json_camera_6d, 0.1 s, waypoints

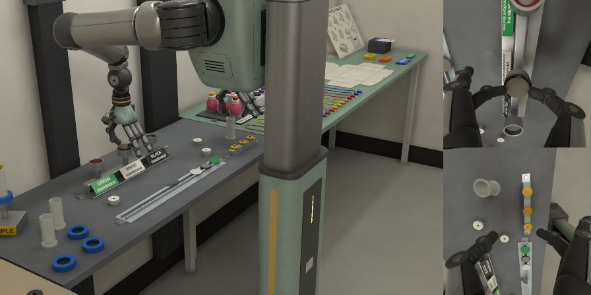R 45 -129 2084, 0 93 37, 84 20 -51, 65, tips 0 -42 141, 23 102 130, 0 41 142, -23 102 130. L -321 -4 1900, 0 93 38, -84 -20 51, 33, tips 0 27 129, 23 -79 145, 0 -24 131, -23 -89 140. Base. Camera 806, -1 -93 -38
{"right": {"position": [0.045, -0.129, 2.084], "rotation": [0.543, -0.317, 0.778, 0.840, 0.199, -0.505], "gripper": 0.065, "thumb": [0.000, -0.042, 0.141], "index": [0.023, 0.102, 0.130], "middle": [0.000, 0.041, 0.142], "ring": [-0.023, 0.102, 0.130]}, "left": {"position": [-0.321, -0.004, 1.900], "rotation": [-0.545, 0.315, -0.777, -0.838, -0.204, 0.505], "gripper": 0.033, "thumb": [0.000, 0.027, 0.129], "index": [0.023, -0.079, 0.145], "middle": [0.000, -0.024, 0.131], "ring": [-0.023, -0.089, 0.140]}, "base": [0.000, 0.000, 0.000]}

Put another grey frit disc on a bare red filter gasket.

{"right": {"position": [0.045, -0.129, 2.084], "rotation": [0.543, -0.317, 0.778, 0.840, 0.199, -0.505], "gripper": 0.066, "thumb": [0.000, -0.043, 0.141], "index": [0.023, 0.103, 0.128], "middle": [0.000, 0.041, 0.142], "ring": [-0.023, 0.103, 0.128]}, "left": {"position": [-0.321, -0.003, 1.901], "rotation": [-0.536, 0.321, -0.781, -0.844, -0.192, 0.501], "gripper": 0.019, "thumb": [0.000, 0.026, 0.129], "index": [0.023, -0.079, 0.145], "middle": [0.000, -0.023, 0.131], "ring": [-0.023, -0.089, 0.140]}, "base": [-0.001, 0.000, 0.000]}
